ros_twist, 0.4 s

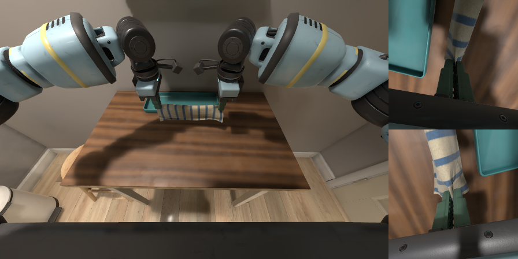R 565 -97 109, 8 -1 -100, 100 -1 8, 4. L 571 131 109, 9 0 -100, -100 1 -9, 4. Base. Head 0 53. Camera 217 0 427, 60 0 -80, 0 -100 0

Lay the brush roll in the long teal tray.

right_twist: {linear: {x: 0.237, y: 0.057, z: -0.005}, angular: {x: -0.01, y: -0.32, z: 0.02}}
right_gripper: {position: 0.006}
left_twist: {linear: {x: 0.226, y: 0.061, z: -0.004}, angular: {x: 0.00, y: -0.30, z: 0.02}}
left_gripper: {position: 0.006}
cmd_vel: {linear: {x: 0.000, y: 0.000}, angular: {z: 0.000}}
head: {pan: 0.00, tilt: 0.00}
